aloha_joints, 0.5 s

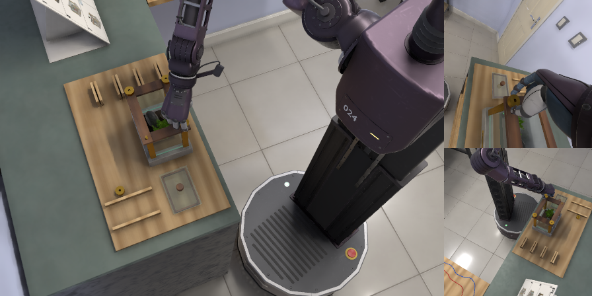R joints 52 95 -101 118 75 -10 -12, 304 -331 1039, 0 0 -100, 81 58 0, 9, tips 5 22 105, 21 49 105, 5 38 59, -8 35 52, -18 34 47. Torso joints 900. Base. Camera 592 127 2066, -28 -31 -91, -77 64 2
[0.907, 1.659, -1.762, 2.063, 1.307, -0.170, -0.210, 0.11, 0.005, 0.022, 0.105, 0.021, 0.049, 0.105, 0.005, 0.038, 0.059, -0.008, 0.035, 0.052, -0.018, 0.034, 0.047, 0.900, 0.000, 0.000, 0.000]

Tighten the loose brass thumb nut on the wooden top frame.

[0.907, 1.659, -1.762, 2.063, 1.305, -0.171, -0.207, 0.00, 0.015, 0.021, 0.105, 0.013, 0.052, 0.105, 0.005, 0.038, 0.059, -0.008, 0.035, 0.052, -0.018, 0.034, 0.046, 0.900, 0.000, 0.000, 0.000]
